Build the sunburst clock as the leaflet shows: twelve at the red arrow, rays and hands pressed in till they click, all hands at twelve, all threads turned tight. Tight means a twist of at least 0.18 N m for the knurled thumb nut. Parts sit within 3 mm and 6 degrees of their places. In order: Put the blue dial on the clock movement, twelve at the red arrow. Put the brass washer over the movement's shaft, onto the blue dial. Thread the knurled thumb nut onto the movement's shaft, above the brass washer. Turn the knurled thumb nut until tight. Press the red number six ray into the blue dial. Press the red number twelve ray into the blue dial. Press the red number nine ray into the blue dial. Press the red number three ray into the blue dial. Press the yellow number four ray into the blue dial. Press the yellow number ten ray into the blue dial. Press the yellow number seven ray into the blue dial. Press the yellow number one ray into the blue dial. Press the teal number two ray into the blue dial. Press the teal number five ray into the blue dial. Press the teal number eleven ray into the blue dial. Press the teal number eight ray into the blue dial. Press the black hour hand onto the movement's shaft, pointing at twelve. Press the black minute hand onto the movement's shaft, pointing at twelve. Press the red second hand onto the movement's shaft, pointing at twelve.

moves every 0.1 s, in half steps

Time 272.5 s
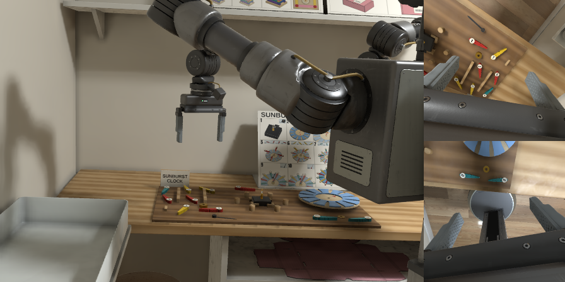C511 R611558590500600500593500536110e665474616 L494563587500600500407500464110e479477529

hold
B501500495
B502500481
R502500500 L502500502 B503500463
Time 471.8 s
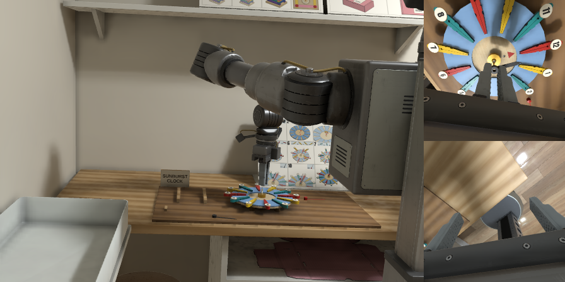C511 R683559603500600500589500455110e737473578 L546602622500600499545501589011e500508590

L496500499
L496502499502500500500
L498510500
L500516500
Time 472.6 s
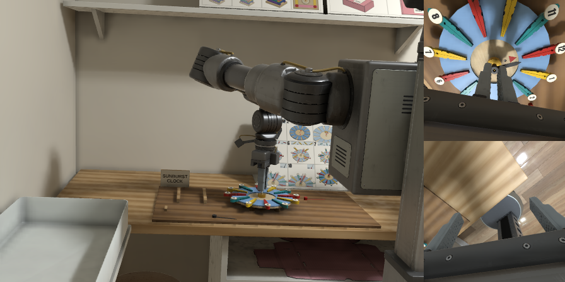C511 R682558603500600500589500455110e737473578 L545606622500600500545500589011e500511591

hold
hold
hold
L498506500
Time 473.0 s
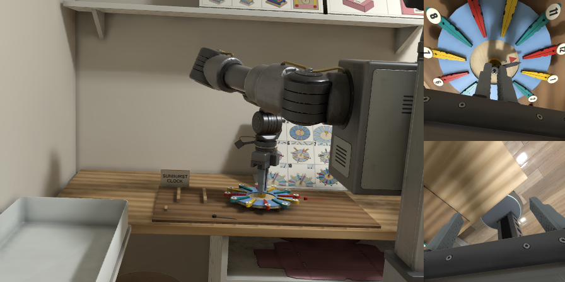C511 R682558603500600500589500455110e737473578 L545607622500600500545500589011e500512591

L498512500
L498516500
L500516500
L500518500
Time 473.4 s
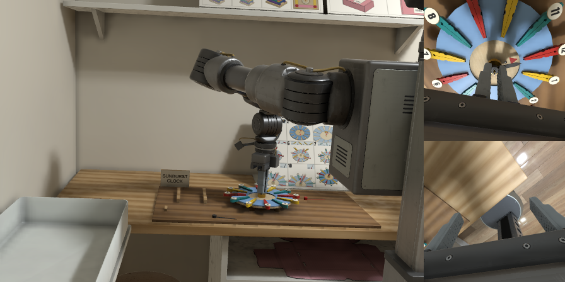C511 R683558602500600500589500455110e737473579 L545608622499600501545500589011e500513591

L500514500
L498504500
L498494498
L498492498
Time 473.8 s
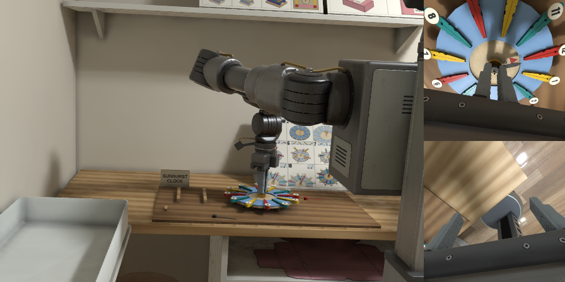C511 R683559603500600500589500455110e737473578 L545608622500600500545500589011e500513591

hold
hold
L500496500
hold
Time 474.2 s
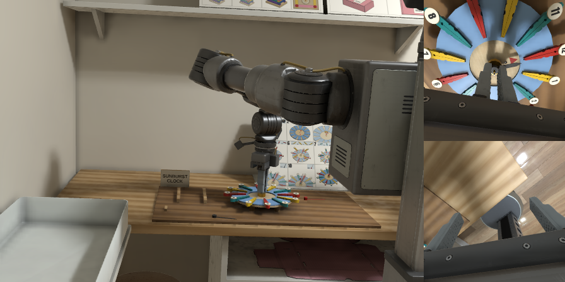C511 R683558603500600500589500455110e737473578 L545608622500600500545500589011e500513591

hold
hold
L500502500500500500512
L500504500
hold
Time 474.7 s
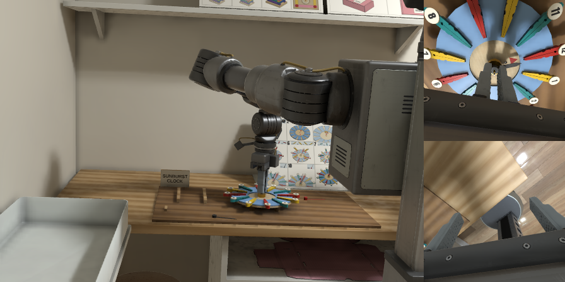C511 R682558603500600500589500455110e737473578 L545608622500600500545500589012e500513591

hold
hold
hold
hold
L500480498
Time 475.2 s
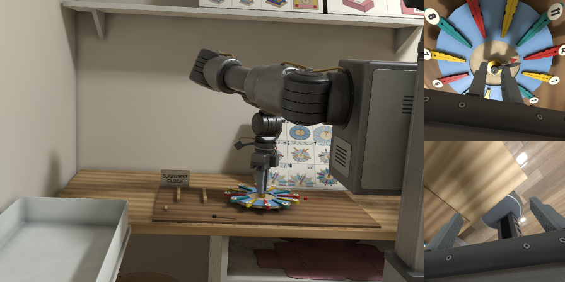C511 R682558603500600500589500455110e737473579 L545608622500600500545500589023e500513591

L495460493500506500500
L470456473500538500500e470460473
L444468446500576500500
L423482426500602500500
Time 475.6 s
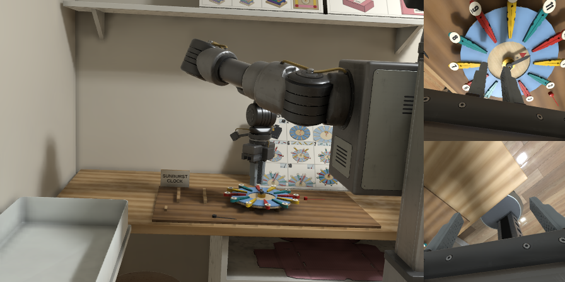C511 R683559603500600500589500455110e737473578 L538600615500600501573500568023e494506585

L411494416500614500500
L410500411498618500500
L411500414498618500500e423500406
L413500414500620500500e427502396
